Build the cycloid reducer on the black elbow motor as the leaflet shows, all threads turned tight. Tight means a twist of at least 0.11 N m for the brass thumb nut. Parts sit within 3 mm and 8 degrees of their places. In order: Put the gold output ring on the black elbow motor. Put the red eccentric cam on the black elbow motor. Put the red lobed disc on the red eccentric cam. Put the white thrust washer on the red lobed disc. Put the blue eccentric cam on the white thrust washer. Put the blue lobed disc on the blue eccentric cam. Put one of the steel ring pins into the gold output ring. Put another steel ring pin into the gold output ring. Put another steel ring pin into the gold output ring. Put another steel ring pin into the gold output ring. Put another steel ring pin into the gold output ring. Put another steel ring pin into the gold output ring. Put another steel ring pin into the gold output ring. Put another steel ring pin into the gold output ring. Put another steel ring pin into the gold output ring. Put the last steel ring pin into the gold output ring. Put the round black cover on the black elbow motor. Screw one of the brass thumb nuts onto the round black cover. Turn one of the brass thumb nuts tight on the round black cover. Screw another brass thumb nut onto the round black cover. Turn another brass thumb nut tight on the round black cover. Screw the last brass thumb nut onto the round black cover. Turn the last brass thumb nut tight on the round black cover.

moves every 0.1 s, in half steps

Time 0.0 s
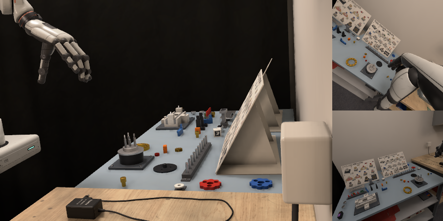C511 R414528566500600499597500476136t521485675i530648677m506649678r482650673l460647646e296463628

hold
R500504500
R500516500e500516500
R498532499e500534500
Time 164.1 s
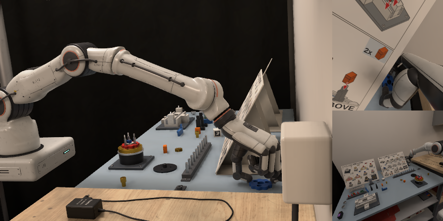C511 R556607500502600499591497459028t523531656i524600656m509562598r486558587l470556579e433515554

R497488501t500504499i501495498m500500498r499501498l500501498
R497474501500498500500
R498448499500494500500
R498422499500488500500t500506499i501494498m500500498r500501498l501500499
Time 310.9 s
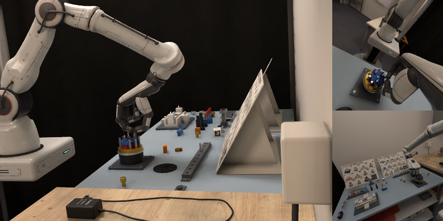C511 R466584578496600499409496541000t525554654i526577657m509564590r486561581l469559573e409476583

R497504497
R498504499
R497504501498500499500t500504498m500500501l501499501
Rt500505498
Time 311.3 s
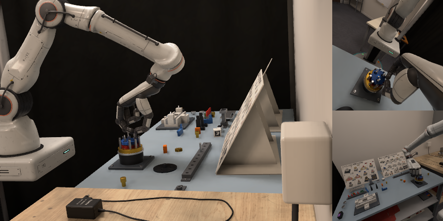C511 R466584578496600499409497541000t525554654i527577657m509564589r486561580l469560572e410476583

Ri501495497m499500500l501500500
Rt501506497i501494496m500500499
Rt501507497i501493496
Rt501509496i501491495
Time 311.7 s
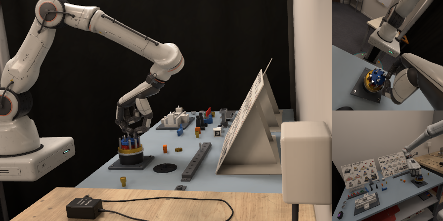C511 R466585578496600498409497541000t524554654i527578657m509564589r486561580l469559572e409476583

R498502499i501491496
R498504499
Rr499500499
hold
hold
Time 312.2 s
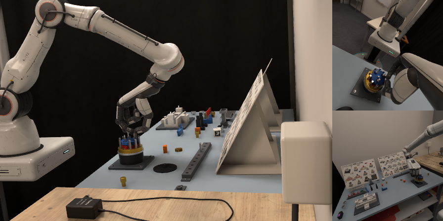C511 R466585578496600499409497541000t524555654i526578657m509564589r485561580l469559572e410476583

R496498498
R496492498
Rt501507497i501493496
Rt501505498i501495497
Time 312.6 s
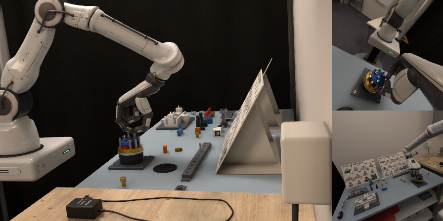C511 R466584578496600499409497541000t524554654i526577657m509564589r485561579l469559572e409475583

Rt501504499i501496498
Rm500500501
Rt501504498r500500501l500500501
R497498501
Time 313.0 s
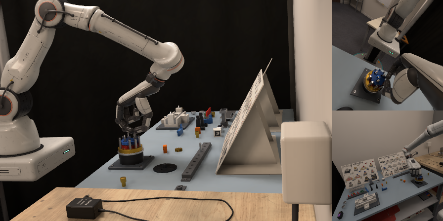C511 R466584578496600499409497541000t525554655i526577657m509564590r485561580l469559573e409475583

R495498502
hold
R496502500
R498504499
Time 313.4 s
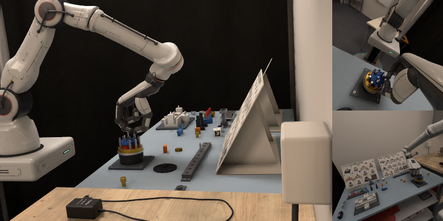C511 R465584578496600499409497541000t525554655i526577657m509564590r485561581l468559573e409475583

R498504499
R498502499
hold
hold
R498502499
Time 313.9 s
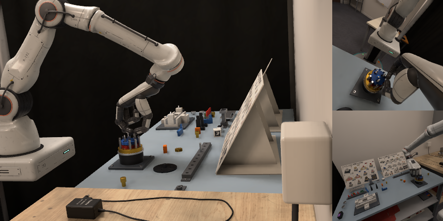C511 R465585578496600499409497541000t525554655i526577657m509564590r485561581l468559573e409476583

R498504499
R498504499
hold
R496500498
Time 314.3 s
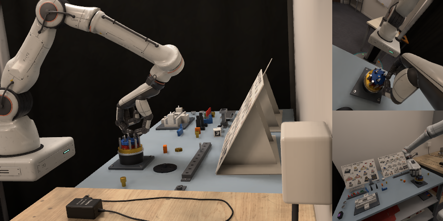C511 R465586578496600499409497541000t525554655i526577657m509564590r485561581l468559573e410476583

hold
hold
hold
hold
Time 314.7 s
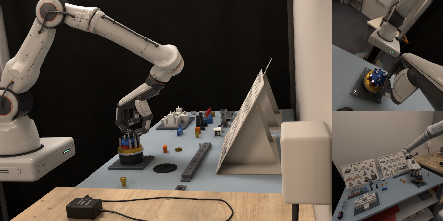C511 R465586578496600499409497541000t525554655i526577657m509564590r485561581l468559573e410476583

R501500498
hold
R501498498
R501498498
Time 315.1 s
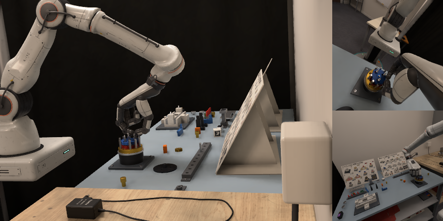C511 R466586578496600499409497541000t525554655i526577657m509564590r485561581l468559573e410476583

R502498496
hold
R499500497
hold
hold
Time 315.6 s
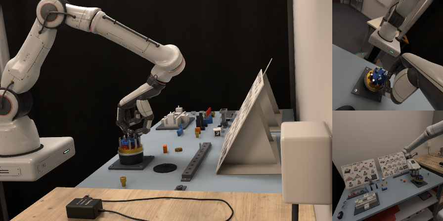C511 R466586578496600498409497541000t525555654i526577657m509564590r485561581l468559573e410476583

Rt501505498i501494497r500500499
R499500497t501506497i501493496
R501500498t501507497m500500499l501500499
R501500498t501508496i502492495
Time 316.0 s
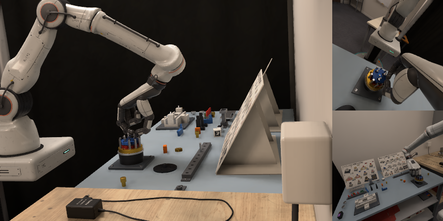C511 R467586578496600498409497541000t524555654i526578657m509564589r486561580l469559573e411477583

Ri502491495
hold
hold
Rt501504498i501495497
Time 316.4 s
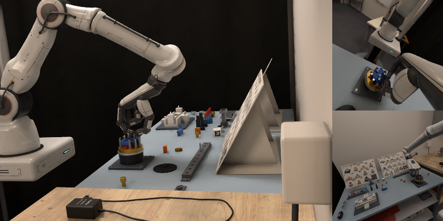C511 R467586578496600498409497541000t524555654i527577657m509564589r486561580l469559572e411477583

R496498498t501500500i501500500
R496496498t500499500i500501500
R498492499t500498500i500502500
R497490501t499497500i499503500
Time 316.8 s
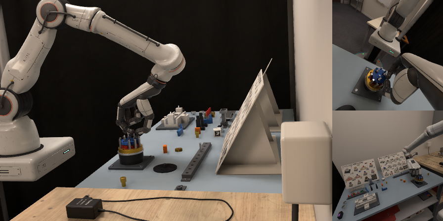C511 R467585578496600498409497541000t525553654i527579657m509564589r486561580l469559572e410476583

R497488501t500495500i499506500m500499507r500498506l500499502
R497484501t500497500m500497510r500498505l501497508
R498478499t500498500m499499512r500496506l501498505
R499462497500492500500m499500509r500498507l501498508
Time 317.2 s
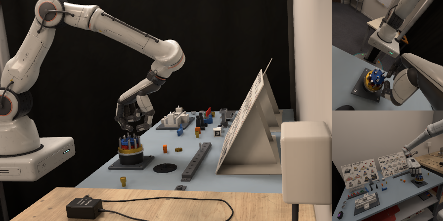C511 R466581578496600499409497540002t524550654i526584657m509561600r486557586l469557578e409476583

R507450499502478501500m500501506r500499507l501499506
R535456500501456503500r500500506
R564478497500440504500m500500502
R590506497500432504500r500500502
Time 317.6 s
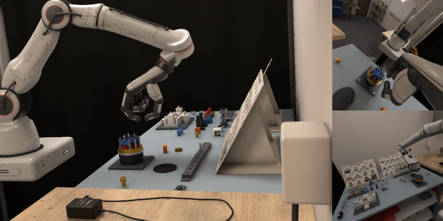C511 R476573577495600499400495506002t524549654i526584657m509562605r486557593l470556584e413478586

R604526497498432504500l500500501
R606534496498432504500
R606532496497432503500
R609532494497432501500
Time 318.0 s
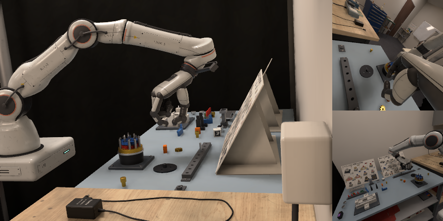C511 R500580576492600496411491456002t524549654i526584657m509562605r486557594l469556585e430495592

R608534496497430501500
R597540496496430498500
R584546497496432498500
R553550499497448497500
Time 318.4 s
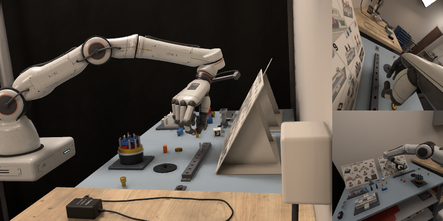C511 R519590575491599491442487419002t524549654i526584657m509562605r486557594l469556585e438510599

R522546499498466495500
R506526501
R502506501500494496500
hold
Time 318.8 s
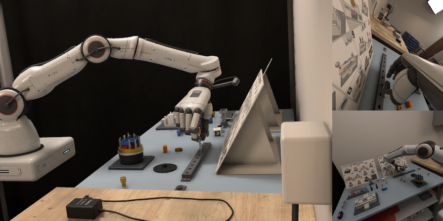C511 R521595575494599489452488413002t524549654i526584657m509562605r486557594l469556585e438509600

hold
R496506498
R496514498501500498500
R498516499
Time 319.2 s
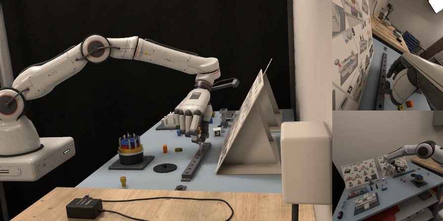C511 R521597575495599489451488413002t524549654i526584657m509562605r486557594l469556585e437509600

R498510499
R496504498
hold
hold
hold
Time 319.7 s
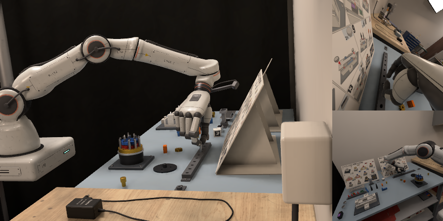C511 R521598575495599489451488413002t524549654i526584657m509562605r486557594l469556585e438509600

Rt500505500i500494500
hold
hold
Rt500503500i501494499
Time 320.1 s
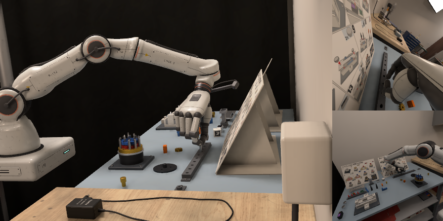C511 R521598575495599489451488413000t524554654i526579657m509562605r486557594l469556585e438509600

Rt500503500i501494499
Rt500498500i500499499
Rt501502498i500498498m500500499r500500499l501500499
Ri500498498m500500496r500501496l501500497
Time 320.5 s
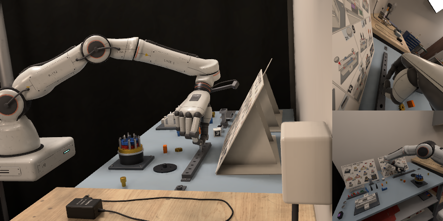C511 R521598575495599489451488413000t524554654i526577656m509562605r486557593l470556584e438509600

R498498499t501504498i501496498r500500496l501500496
R498494499m500500495r500500496
R498490499t501505498i501495498m500500495r500500496l501501496
R499486497t500504498i500496498r500500496
